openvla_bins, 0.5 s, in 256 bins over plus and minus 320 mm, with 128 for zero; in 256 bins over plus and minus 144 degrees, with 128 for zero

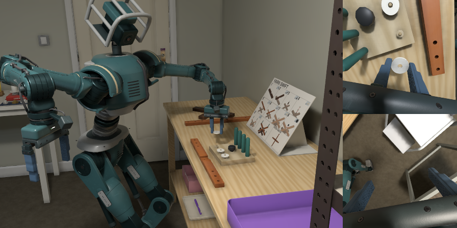R -309 133 877, 3 95 31, -36 30 -89, 110. L 214 80 1609, 4 95 30, -93 -7 35, 33. Base. Camera 659, -3 -95 -31

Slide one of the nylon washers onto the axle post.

128 128 128 128 128 128 255 135 104 179 127 110 122 63 128 128 128
